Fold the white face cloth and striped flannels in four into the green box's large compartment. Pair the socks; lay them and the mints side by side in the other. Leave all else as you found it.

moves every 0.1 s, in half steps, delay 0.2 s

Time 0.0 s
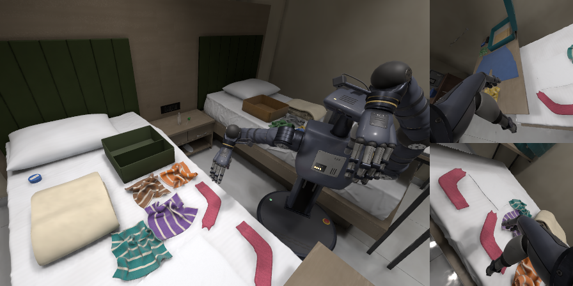C534 R521670441500600500456500410096t515488623i521606624m504606625r487607622l472604602e547664529 L589571351500600500544500590096t515512623i521394624m504394625r487393622l472396602e665568389

hold
R510492483498500501500
R523480457494500502500
R533472440491500504500
R535472436492500506500
R535472436491500504500
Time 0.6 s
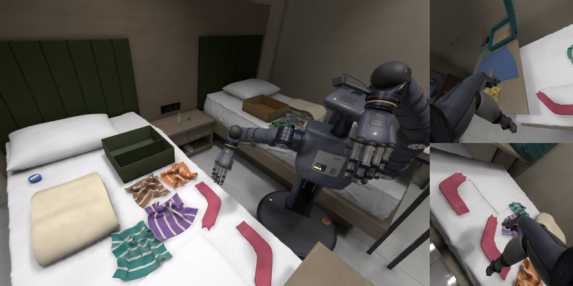C534 R524668435499600497456497410096t515488623i521606624m504606625r487607622l472604602e544662528 L589571351500600500544500590096t515512623i521394624m504394625r487393622l472396602e665568389

R535472436491500504500
R535472436491500504500
R535470436491500504500
R534470437491500504500
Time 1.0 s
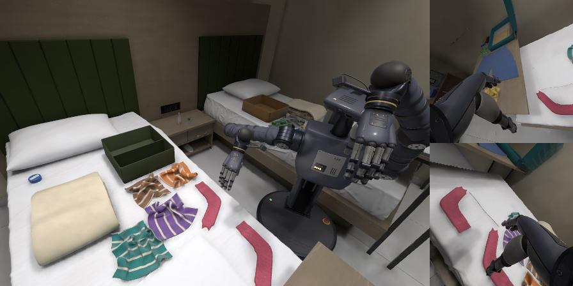C534 R532661421495599491456490411096t515488623i521606624m504606625r487607622l472604602e535651521 L589571351500600500544500590096t515512623i521394624m504394625r487393622l472396602e665568389

R534472437491500504500
R535472436491500504500
R535472436491500504500
R535472436490500503500
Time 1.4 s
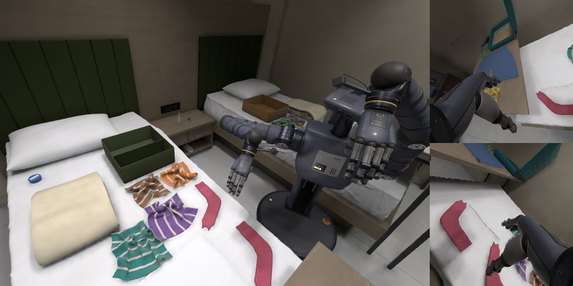C534 R539655407492599485456483412096t515488623i521606624m504606625r487607622l472604602e527634511 L589571351500600500544500590096t515512623i521394624m504394625r487393622l472396602e665568389

R534472437490500503500e492428437
R525480453e494452453
R512490479
R502496499498498501500
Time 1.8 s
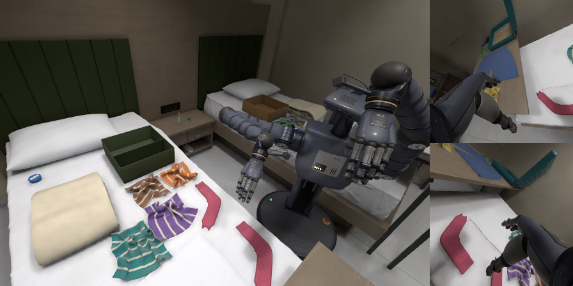C534 R547649393489597479457476413096t515488623i521606624m504606625r487607622l472604602e523615497 L589571351500600500544500590096t515512623i521394624m504394625r487393622l472396602e665568389

R500500503
hold
L502500499
R500496500 L502496499e502494499
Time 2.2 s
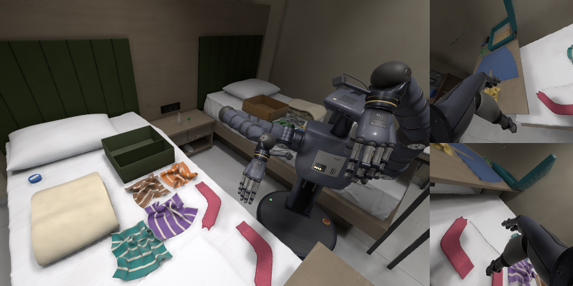C534 R547649392489597478457475413096t515488623i521606624m504606625r487607622l472604602e523613495 L589571351500600500544500590096t515512623i521394624m504394625r487393622l472396602e665568389

R500484500e500484500 L500484500e502484499
R500470500e500470500 L501470502e500472500
R500460500e500462500 L501460502e495464503
R500450500e500456500 L500448500e485462510
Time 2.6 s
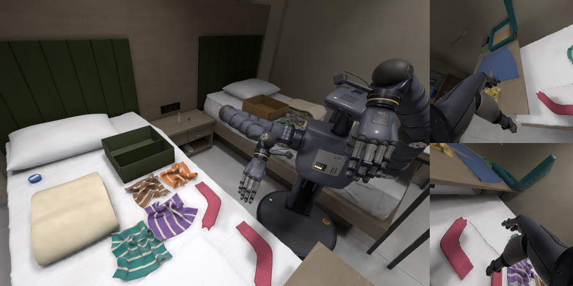C534 R547646391489597478457475413096t515488623i521606624m504606625r487607622l472604602e523612495 L589569351500600500544500590096t515512623i521394624m504394625r487393622l472396602e665567389

R500448500e500454500 L500448500e489460508
R500454500e500456500 L500456500e498458501
R500456500e500458500 L502458499e500458500
R500458500e500458500 L502458499e500458500
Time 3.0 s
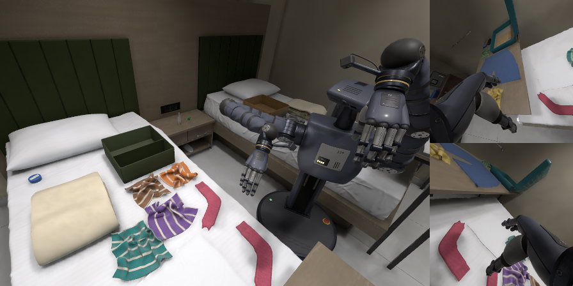C534 R547636391489597478458475413096t515488623i521606624m504606625r487607622l472604602e523602495 L589558351500600500544500590096t515512623i521394624m504394625r487393622l472396602e663559391

R500460500e500460500 L500460500e502458499
R501460502e500460500 L500458500e500458500
R501460502e500460500 L500458500e500458500
R500460500e500458500 L500460500e502458499
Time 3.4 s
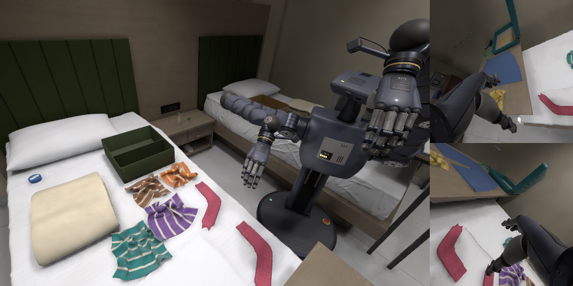C534 R547628391489597478458475413096t515488623i521606624m504606625r487607622l472604602e523593495 L589550351500600500544500590096t515512623i521394624m504394625r487393622l472396602e663549390

R500460500e499458498 L500460500e503458498
R500464500e499460498 L500466500e511456492
R500478500e499470498 L500480500e515464487
L502492499
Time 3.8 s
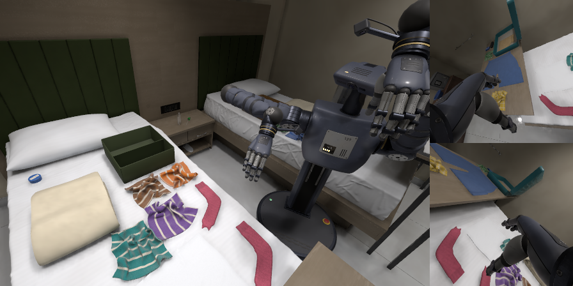C534 R547618391489597478457475413096t515488623i521606624m504606625r487607622l472604602e523584495 L589540351500600500544500590096t515512623i521394624m504394625r487393622l472396602e663540390

hold
hold
hold
hold
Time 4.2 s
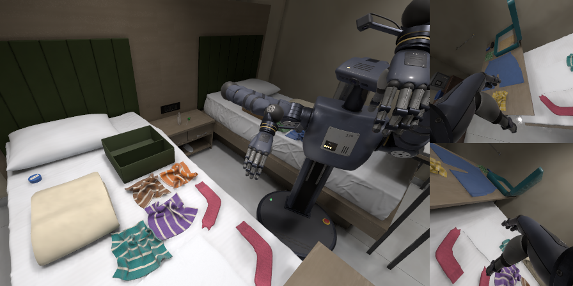C534 R547616391489597478457475413096t515488623i521606624m504606625r487607622l472604602e523581495 L589539351500600500544500590096t515512623i521394624m504394625r487393622l472396602e665536389

B500500499
B500500493
B500500483
B500500472
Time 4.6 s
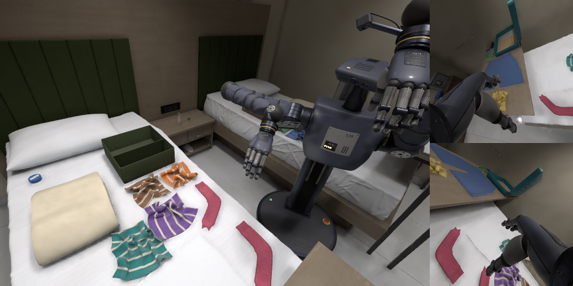C534 R547616392489597478457475413096t515488623i521606624m504606625r487607622l472604602e523581495 L589539351500600500544500590096t515512623i521394624m504394625r487393622l472396602e665536389

L498500504 B500500462
R500500503500502500500 B500500452
R500500503 B500500444
L498498501 B500500437
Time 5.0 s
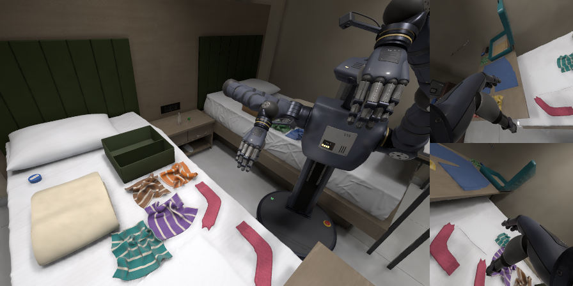C534 R542616400487597479451475416096t515488623i521606624m504606625r487607622l472604602e526581505 L581539357500600500551500586096t515512623i521394624m504394625r487393622l472396602e659536389

R500498503 B500500431
L500500503 B500500426
B500500423
B500500421
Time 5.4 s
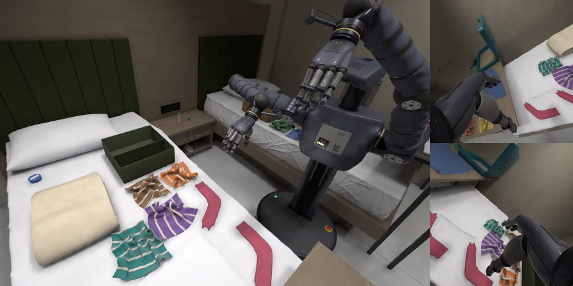C534 R531616424484597482436475428096t515488623i521606624m504606625r487607622l472604602e535581529 L561539374500600500566500575096t515512623i521394624m504394625r487393622l472396602e644536391

B500500421
B500500422
B500500424
B500500428
